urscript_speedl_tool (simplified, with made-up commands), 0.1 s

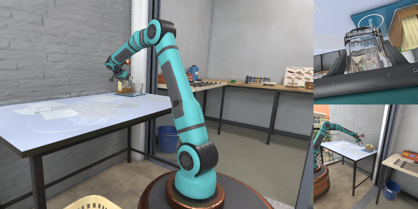R -231 151 1515, 38 69 62, -84 -2 55, 78. Base. Camera 1015, 1 20 98, 100 -4 0

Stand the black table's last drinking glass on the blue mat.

speedl(in_tool([-0.030, 0.055, 0.203, 0.03, -0.29, -0.12]), a=5)
rq_move(98)
set_base([0.000, 0.000, 0.00])
